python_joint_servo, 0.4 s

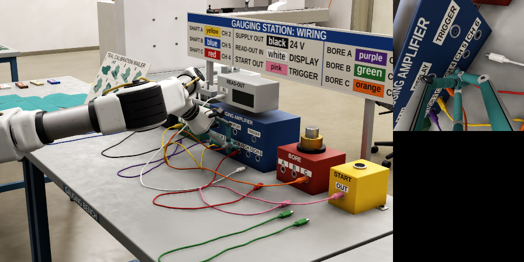R joints 119 31 -102 88 -117 56 60, 826 -42 901, 74 12 -67, -66 -11 -75, 23, tips 0 20 187, -14 -18 189, 9 -6 193. Torso joints 183. Base. Camera 61 -1521 1447, 38 88 -28, 92 -40 -1
arm.servo_j([2.073, 0.543, -1.789, 1.536, -2.038, 0.974, 1.040])
arm.gripper.move(0.023)
arm.move_thumb(0.000, 0.020, 0.187)
arm.move_index(-0.014, -0.018, 0.189)
arm.move_middle(0.009, -0.006, 0.193)
torso.move(0.183)
base.move(0.000, 0.000, 0.000)

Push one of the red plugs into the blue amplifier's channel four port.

arm.servo_j([2.067, 0.550, -1.792, 1.553, -2.054, 0.973, 1.057])
arm.gripper.move(0.022)
arm.move_thumb(0.000, -0.019, 0.199)
arm.move_index(0.018, 0.006, 0.200)
arm.move_middle(-0.016, 0.009, 0.199)
